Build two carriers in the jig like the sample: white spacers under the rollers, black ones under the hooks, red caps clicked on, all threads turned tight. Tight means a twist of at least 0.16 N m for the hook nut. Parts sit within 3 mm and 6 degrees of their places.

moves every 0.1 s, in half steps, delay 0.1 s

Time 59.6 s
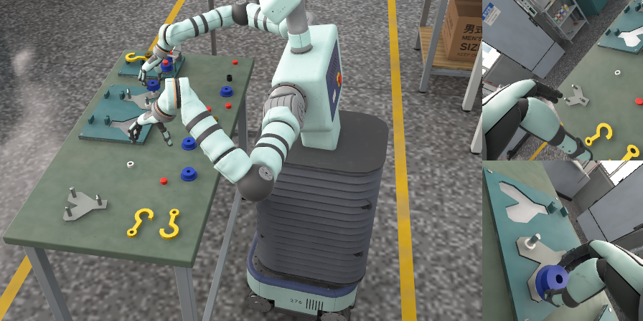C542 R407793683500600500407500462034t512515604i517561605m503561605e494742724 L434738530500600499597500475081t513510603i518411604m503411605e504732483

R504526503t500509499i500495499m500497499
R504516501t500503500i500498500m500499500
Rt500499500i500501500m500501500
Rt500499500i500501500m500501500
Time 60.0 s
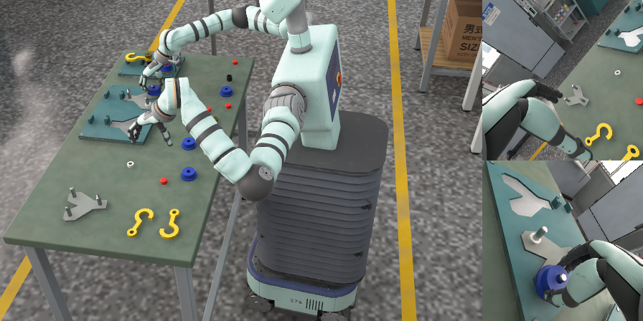C542 R407798683500600500407500462036t512514605i517562606m503562605e494745724 L434738531500600499597500475081t513510603i518411604m503411605e504732483

Rt500498500i500502500m500502500
Rt500498500i500502500m500503500
Rt500495500i500507500m500507500
Ri500507500m500507500
hold
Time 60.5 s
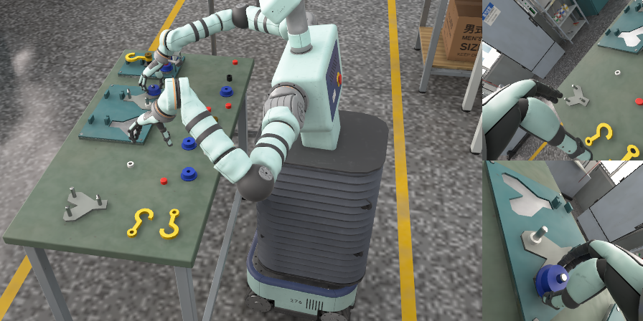C542 R407798683500600500407500462045t512510605i517567606m503568606e494745724 L434738531500600499597500475081t513510603i518411604m503411605e504732483

hold
R502478500
R506458501500498500500
R526440504500492500500
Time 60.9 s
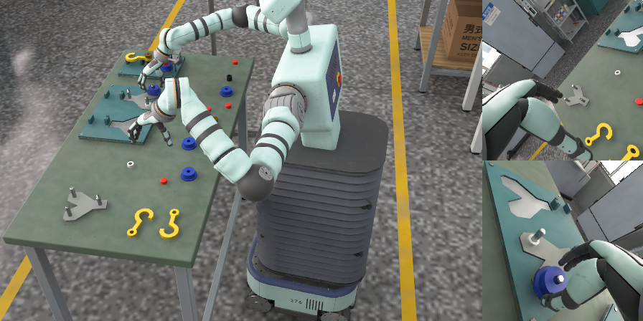C542 R407795683500600501408500462050t512508605i517571606m503571606e494744724 L434738531500600499597499475081t513510603i518411604m503411605e504732483

R552434507500486500500t501498500i500502500m500502500e531460537
R585450510498476500500
R611472513498466500500
R623488515500458498500
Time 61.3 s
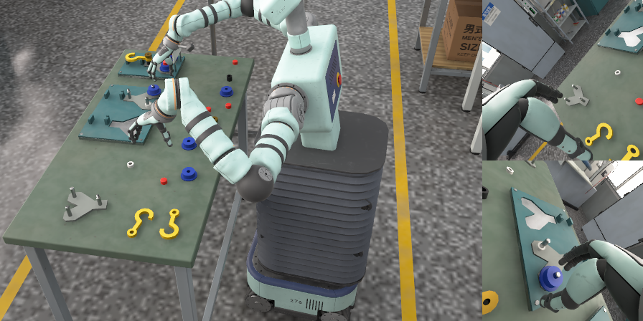C542 R420784684499600500414499449053t513506605i517572606m503572605e502737732 L434738530500600500597500475081t513510603i518411604m503411605e504733483

R625496515500454498500
R623498515498452498500
R623500513498454498500
R625504513498454498500
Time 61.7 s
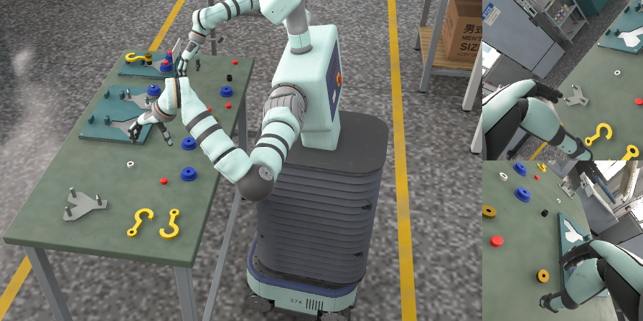C542 R447783687499600501436500423054t513506605i517572606m503573605e521734743 L434738531500600500597500475081t513510603i518411604m503411605e504733483

R621510515498454498500
R607526513501456496500
R587538510501462496500
R556540506498474498500
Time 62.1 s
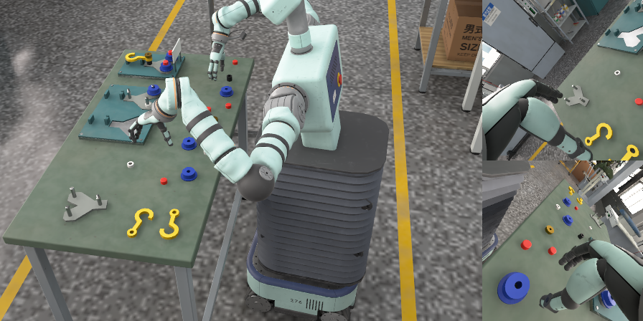C542 R471788690499600501464500407054t513506605i517572606m503573605e539731747 L434738531500600499597500475081t513510603i518411604m503411605e504733483

R526534502498484498500
R510520501500492498500
hold
hold
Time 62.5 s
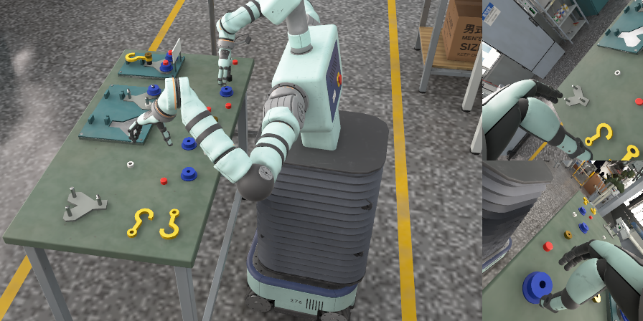C542 R476794690500600500474500403054t513506605i517572606m503573605e542732748 L434738531500600499597499475081t513510603i518411604m503411605e504732483

hold
R502512498
R502526498
R502536500
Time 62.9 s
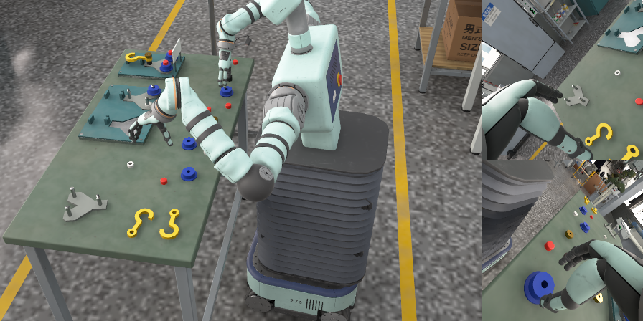C542 R477796690500600500474500403054t513506605i517572606m503573605e541733748 L434738531500600499597500475081t513510603i518411604m503411605e504733483

R500538500t500503500i500499500m500497500e490518499
R502532500t500505500i500496500m500495500
R502524500m500495500
R502514500t500505500i500496500m500495500
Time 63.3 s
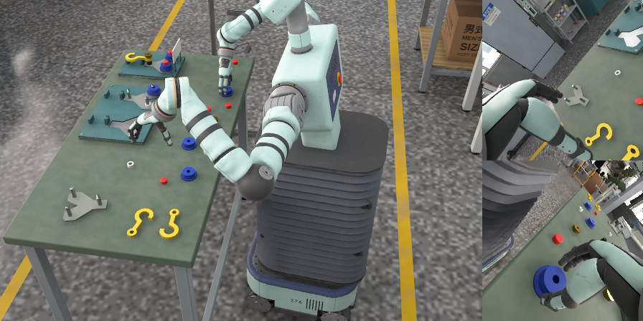C542 R476804690500600500474500403048t513509605i517570606m503569606e540737747 L434738531500600499597500475081t513510603i518411604m503411605e504732483

R502502500t500504500i500496500m500495500
Rt500504500i500495500m500494500
Rt500504500i500495500m500494500
Rt500504500i500494500m500494500
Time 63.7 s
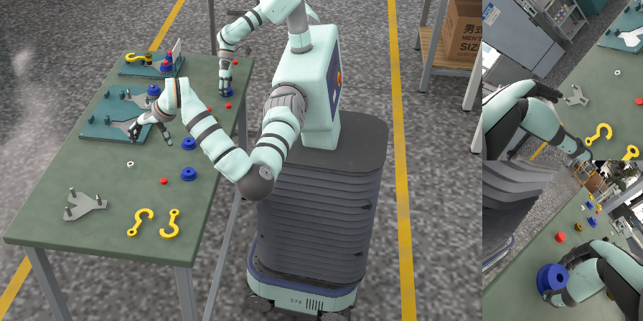C542 R476806690500600500474500403038t513513605i517565606m503563606e540738747 L434738531500600499597500475081t513510603i518411604m503411605e504732483

Rt499499500i500494500m500500499
Rt500501499i500499499m500498499
Rt500507499i500498499m500497499
R502494500t501511499i500496499m500496499
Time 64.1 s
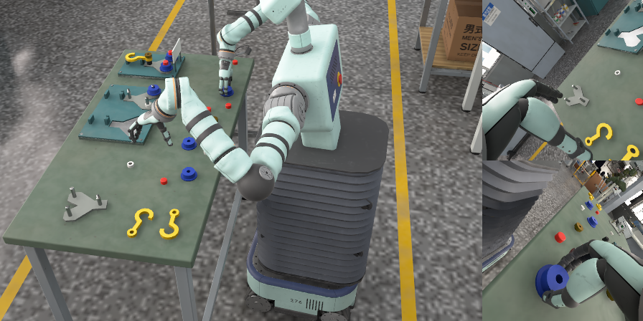C542 R476806690500600500474500403037t513512604i517562605m503561605e540738747 L434738531500600499597500475081t513510603i518411604m503411605e504732483

R502474500
R500450498t500508499
R493420495
R477400491500504500500
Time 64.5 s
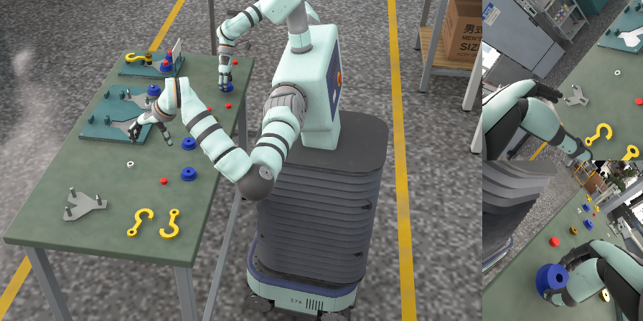C542 R476798690500600500474500404035t513514605i518562605m503561605e540735748 L434738531500600499597500475081t513510603i518411604m503411605e504732483

R439420477500510500500t500509499i500494499
R398454462500518500500t500510498m501496499
R377480455498526500500t500511498i500493499m501495499
R373492452500534502500
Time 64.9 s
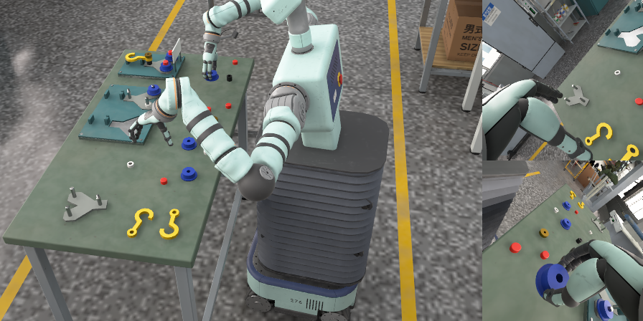C542 R459784684501600500464500407034t513514604i518562605m503561605e530734746 L434738531500600499597500475081t513510603i518411604m503411605e504732483

R376498451500538502500m500495499e397514454
R378498451500540502500
R377498453502540502500
R375500453501538504500
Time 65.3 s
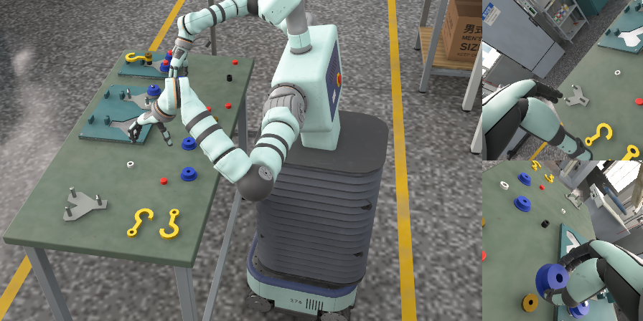C542 R431784674502600500439501420034t513514604i518561605m503561605e507737736 L434738531500600499597500475081t513510603i518411604m503411605e504733483

R383508456499534504500
R395514459499528504500
R427522472501520504500
R461526487501512504500
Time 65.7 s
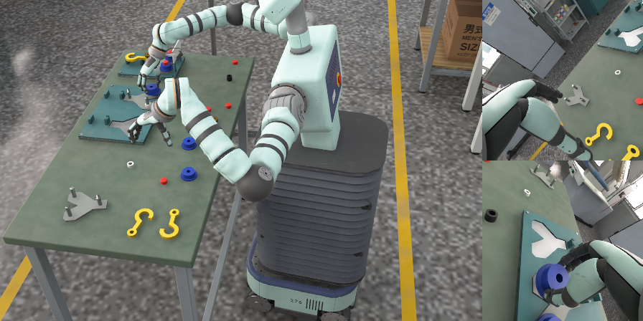C542 R407786664501600500423501436034t513514604i518561605m503561605e488739718 L434738530500600499597499475081t513510603i518411604m503411605e504733483

R486516496
R498506500500502502500
R502500502
hold
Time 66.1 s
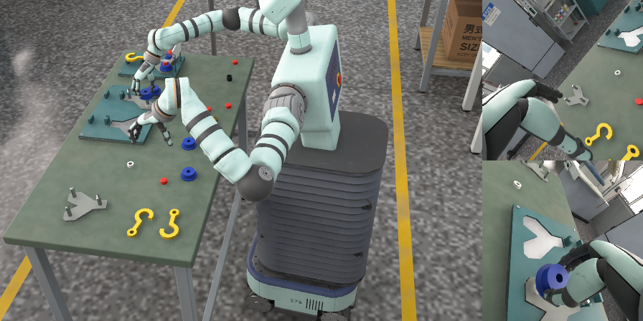C542 R403789663500600500421500439034t513514604i518561605m503561605e485741714 L434738531500600499597500475081t513510603i518411604m503411605e504733483

Rt501511499
hold
R504500501
R504508503
R502516502
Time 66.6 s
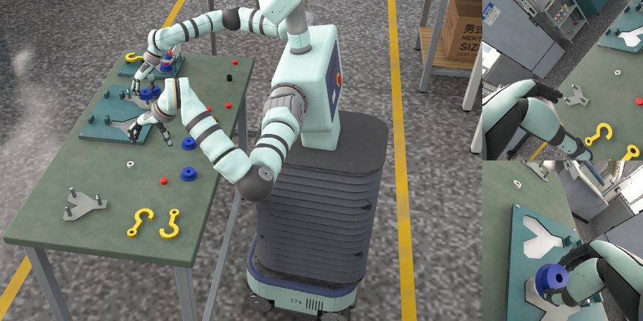C542 R403790663500600500421500439034t513514605i518561605m503561605e485742714 L434738530500600499597500475081t513510603i518411604m503411605e504733483

R502522500
R504526501
R504528503
R502522502t501506499i499497499m500498499
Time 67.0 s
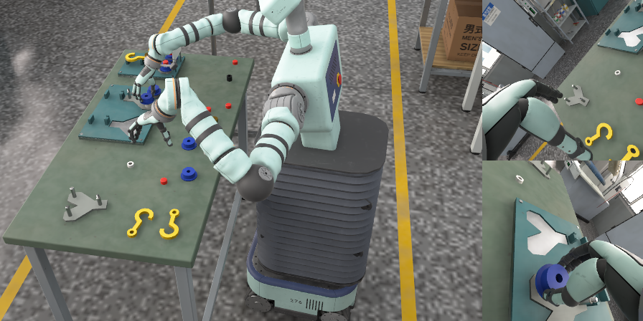C542 R403795663500600500421500439034t513514605i518561605m503560605e485745713 L434738531500600499597500475081t513510603i518411604m503411605e504733483

R502510500t499500500i500499500m500499500
Rt500499500i500501500m500501500
R504498501t500499500i500502500m500502500
Rt500498500i500503500m500503500
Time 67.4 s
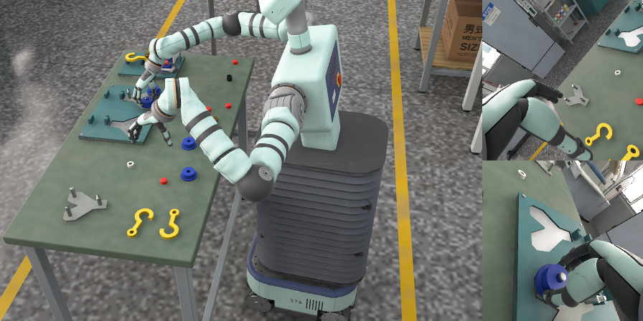C542 R403798663500600500421500439036t513513605i518562605m503561605e485747713 L434738530500600499597500475081t513510603i518411604m503411605e504733483

Rt500497500i500503500m500503500
Rt500493500i500507500m500509500
Rt500496500
hold
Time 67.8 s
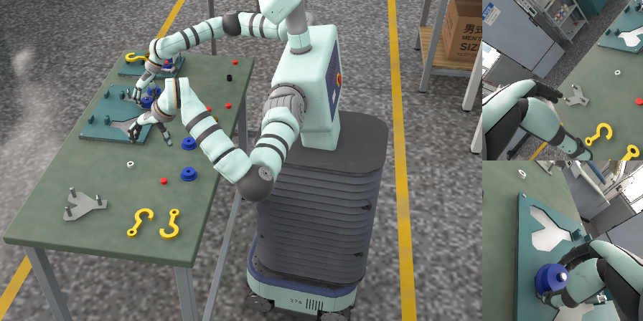C542 R403798663500600500421500439044t513509605i518566605m503566605e485747713 L434738531500600499597500475081t513510603i518411604m503411605e504733483

Ri500502500
R502486502t499500500
R502466502
R518446500500496500500
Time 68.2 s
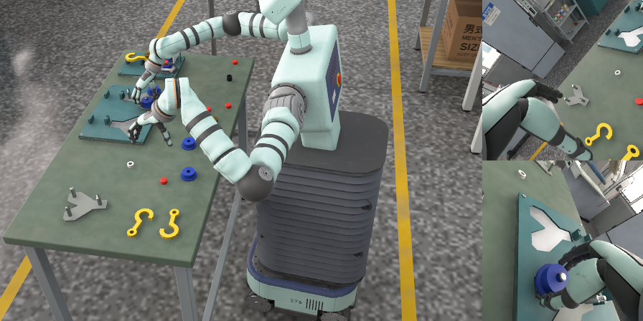C542 R403798663500600500421500439051t513507605i518571605m503571605e485746713 L434738530500600499597500475081t513510603i518411604m503411605e504733483

R544432502500490500500e518458533
R576438504500482500500t500504500i500495500m500495500
R608462509500472500500t500509500
R626484509500462498500t500503500i500495500m500495500
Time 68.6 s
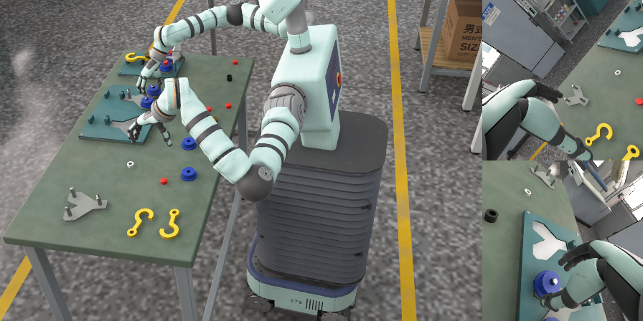C542 R412785663499600500425500434050t512508605i518570605m503571605e490738720 L434738530500600500597500475081t513510603i518411604m503411605e504732483

R632494510500454498500t500504500i500495500m500495500
R632498508498452498500t500500499i500499500m500499500
R630498506498452498500t500506499i500497499m500499499
R630500508500452498500t500501500i500498500m500498500
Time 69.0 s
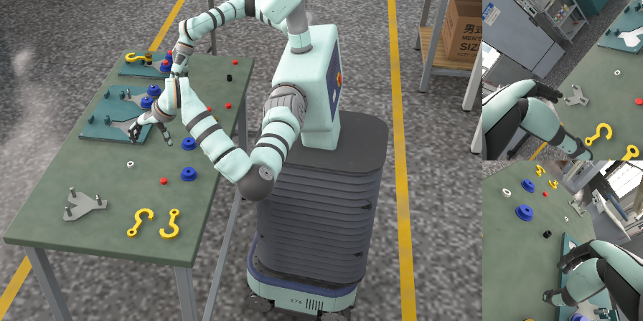C542 R440783665499600500450500414038t513513605i518564605m503565605e505738734 L434738531500600500597499475081t513510603i518411604m503411605e504732483

R632504508501452496500t500501500m500499500
R624516507499454496500t500505500i500496500m500497500
R608532507498460498500t500501500i499500500m500499500
R580540505500468498500i500501500
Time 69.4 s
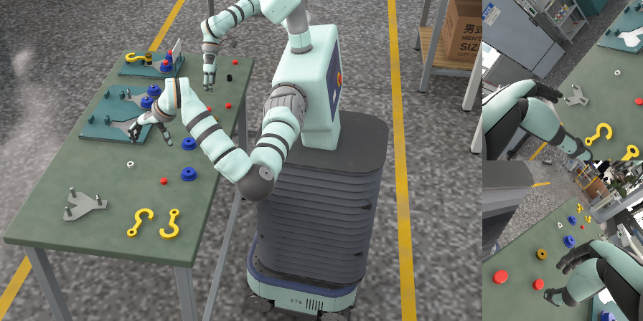C542 R467785666499600500483500402034t513516604i518562605m503563605e520737742 L434738531500600500597500475081t513510603i518411604m503411605e504732483

R544540502500478498500
R518530500500488498500
hold
R504500501
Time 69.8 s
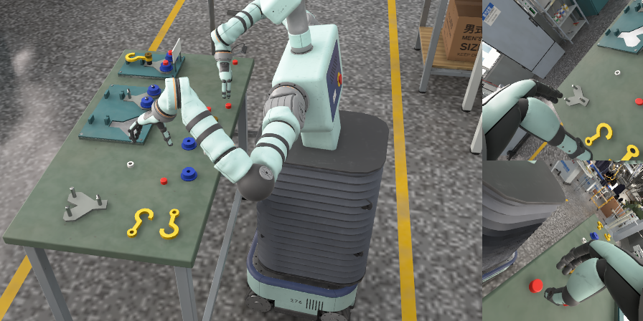C542 R478794667499600500500500400033t512517604i518562605m503562605e524741744 L434738531500600499597500475081t513510603i518411604m503411605e504732483

hold
R502498500
R502506500
R502522502
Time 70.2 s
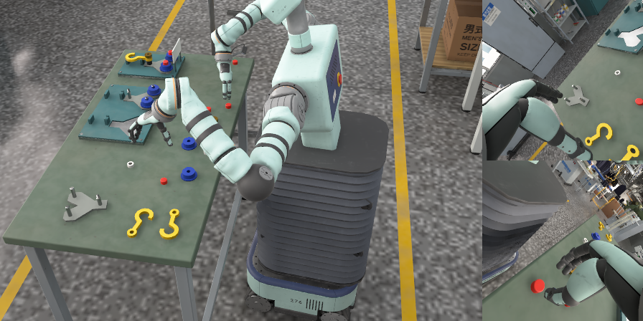C542 R479794667500600500500500400033t512516604i518562605m503562605e524741744 L434738531500600499597500475081t513510603i518411604m503411605e504732483

R502536502e496516497
R502542500
R502540500t500505500i500495500m500495500
R502532500
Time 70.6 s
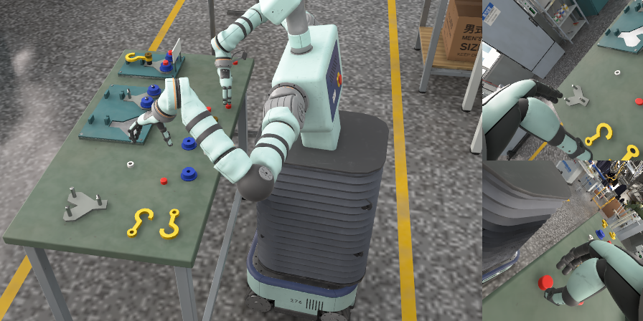C542 R479801667500600500500500400033t512516604i518562605m503562605e524745743 L434738531500600499597499475081t513510603i518411604m503411605e504733483

R502520500t500505500i500495500m500495500
R502508500t500504500i500495500m500495500
Rt500504500i500495500m500495500
Rt500504500i500495500m500495500
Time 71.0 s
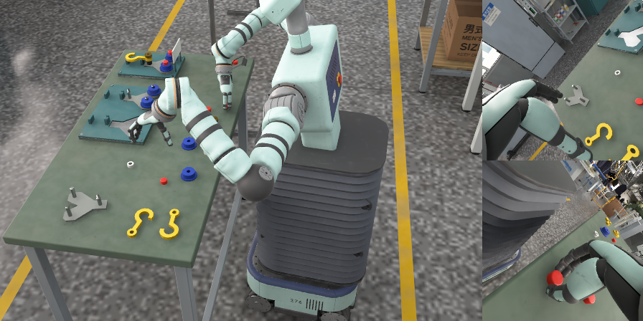C542 R479807667500600500500500400022t513522604i518556605m503556605e524748743 L434738531500600499597500475081t513510603i518411604m503411605e504733483

Rt500499500i500499500m500495500
Rt500499500m500495500
Rm500495500
Rt500504499i500497499m500500499
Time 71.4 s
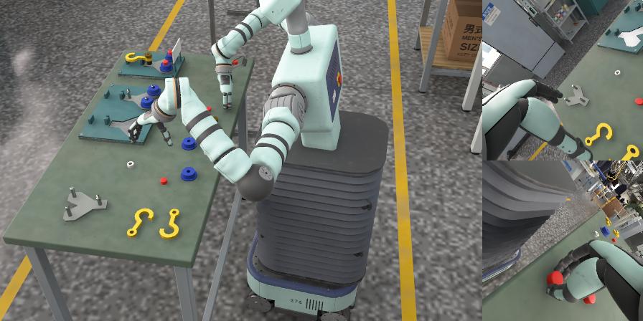C542 R479807667500600500500500400018t512522605i518554606m503551606e524748743 L434738531500600499597500475081t513510603i518411604m503411605e504733483

Rt501509498i500495499m500500499
R502486500t500507498i500496499
R502464500t500507498m500498499
R500436502i499495498
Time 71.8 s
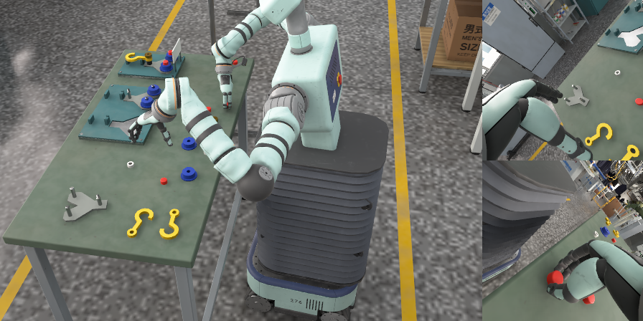C542 R478806667500600500500500400015t513524604i518553605m503550605e524747743 L434738531500600499597500475081t513510603i518411604m503411605e504733483

R495404503500504500500t501507498i499494498
R467404508500512500500
R421430517500522500500t501509498m501497499
R388460525498536500500t501510498i500493498
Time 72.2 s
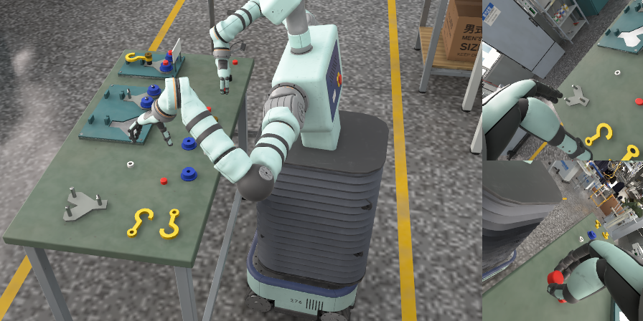C542 R475788668499600501496501400015t513524604i517553605m503550605e523738744 L434738531500600499597500475081t513510603i518411604m503411605e504732483

R375482527498548500500
R373494529500556500500m500497499
R373498531502558502500
R373498529502558502500e444498466
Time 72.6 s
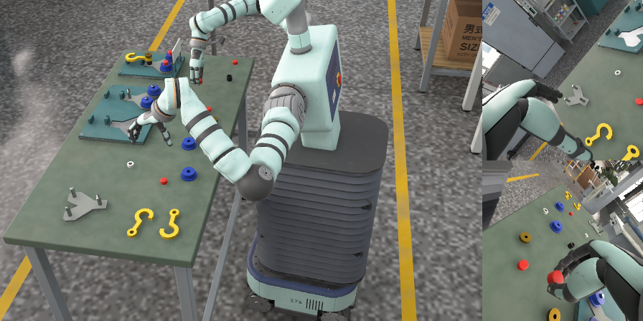C542 R448783674501600500463500407014t513524604i518553605m504550605e513737739 L434738531500600499597499475081t513510603i518411604m503411605e504733483

R373500529502558502500e439496459
R375506527501556504500e440502455
R385516527501554504500
R410524522501544504500
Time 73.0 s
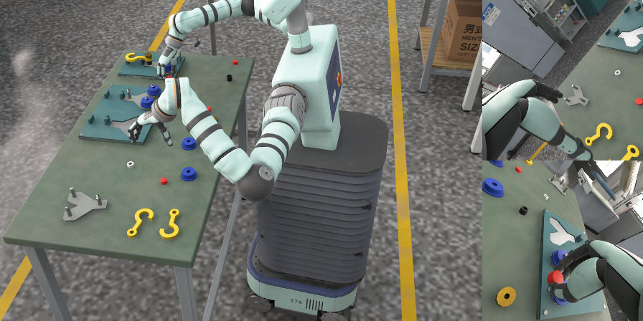C542 R421784680501600500428501431014t513524604i518553605m504550605e500737731 L434738531500600499597500475081t513510603i518411604m503411605e504733483

R448530513502528502500
R477524507502516502500
R495512503
R502502502t501508498i499494498m500498499
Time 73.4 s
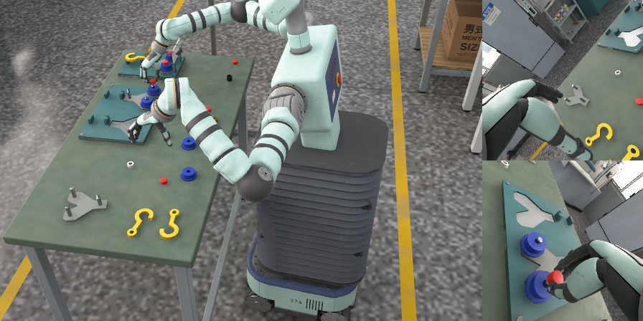C542 R407790683501600500414501450014t513524604i518553605m504550605e493740724 L434738530500600499597500475081t513510603i518411604m503411605e504733483

Rt501507499i499495499
hold
hold
R504502503t500507498
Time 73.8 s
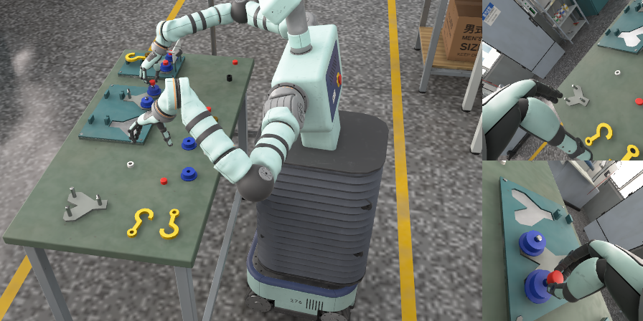C542 R406790683500600500413500450015t513524605i517553605m503550605e493740724 L434738531500600499597500475081t513510603i518411604m503411605e504733483

R504506503
R504510503
R504512501
R502514500
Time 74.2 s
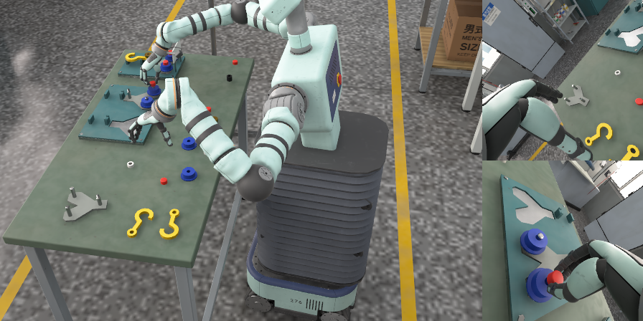C542 R407792683500600500413500450015t513524604i517553605m503550605e493741724 L434738531500600499597500475081t513510603i518411604m503411605e504733483

R502512500t500504499i500497499m500499500
Rt500500501i500500501m500499500
R504502503t500499500i500501500m500501500
Rt500498500i500502500m500502500
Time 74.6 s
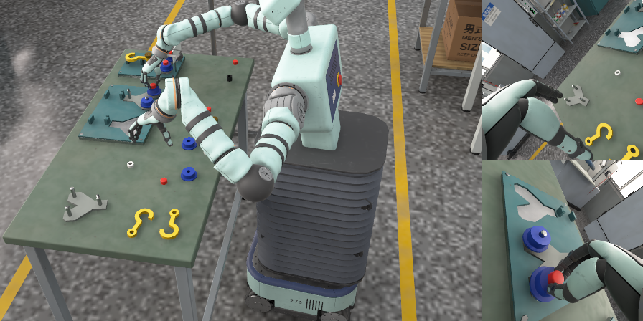C542 R407794683500600500413500450016t512523605i517553606m503550605e493742724 L434738530500600499597500475081t513510603i518411604m503411605e504733483

Ri500503500m500503500
Rt500497500i500504500m500504500
Rt500493500i500509500m500509500
Rt500492500i500509500
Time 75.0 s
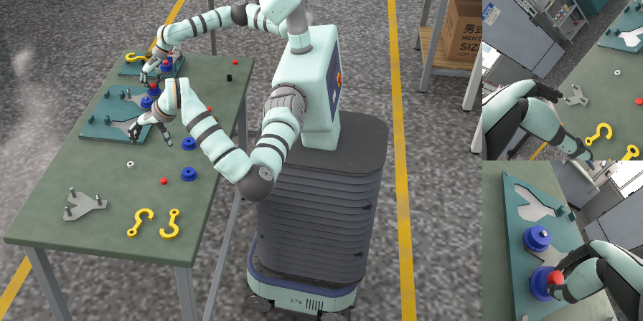C542 R407795683500600500413500450019t512522605i517554605m503553605e493742724 L434738530500600499597500475081t513510603i518411604m503411605e504733483

Ri500509500
R502500500t501496499
Rt501500500i501500500m500502501
R502492500t500503500i500497500m500503501
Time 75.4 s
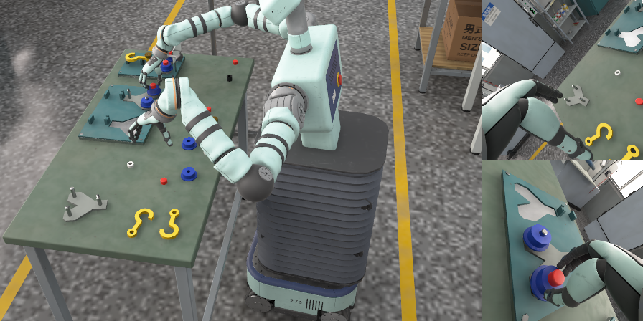C542 R407795683500600500413500450035t513515604i517564605m503559604e493742724 L434738531500600499597500475081t513510603i518411604m503411605e504733483

R502472500i500497500
R500458500
R491470495
R483488492m500499500
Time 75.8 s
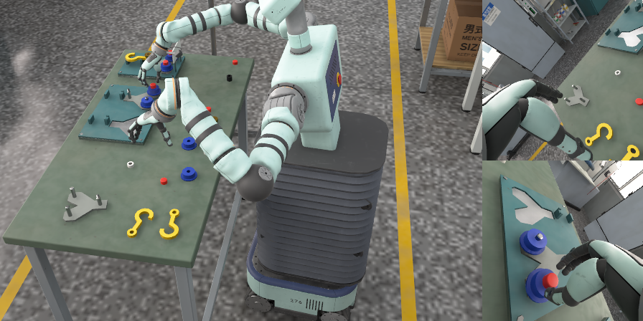C542 R406790683500600500413500450032t513517604i518562605m503562605e493740724 L434738531500600499597500475081t513510603i518411604m503411605e504733483

R477500491
R479504493
R490506497
R500506500
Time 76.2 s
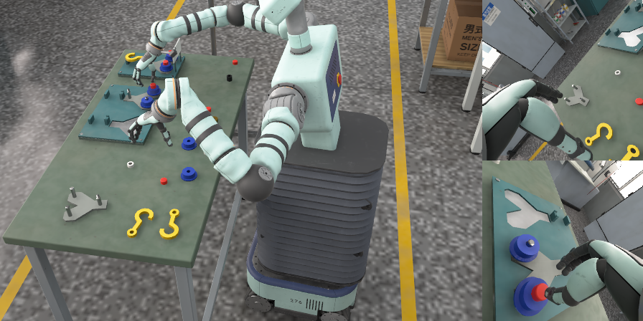C542 R401790681501600500413501450031t513517604i518561605m503561605e489741719 L434738530500600499597499475081t513510603i518411604m503411605e504733483

R504510501
R504512501
R504518501
R502522502
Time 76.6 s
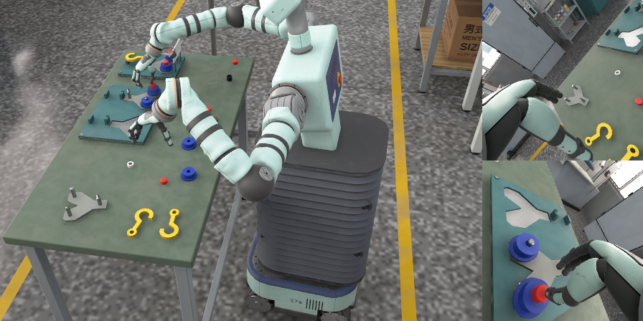C542 R401791681500600501413500450031t512518604i518561605m503561605e489742719 L434738530500600499597500475081t513510603i518411604m503411605e504733483

Rt502499501
hold
hold
R502502502
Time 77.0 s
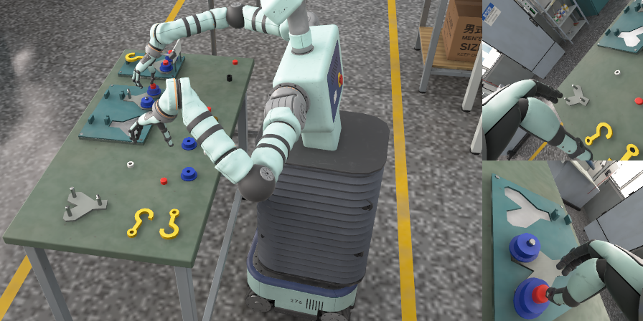C542 R401791681501600501413501450031t511518604i518561605m503561605e488742718 L434738530500600500597500475081t513510603i518411604m503411605e504732483

R507482507t503499501
R531462524497504504500
R562450545497506504500t500498500i500501500m500502500e558462564
R588462563500510502500t499499500
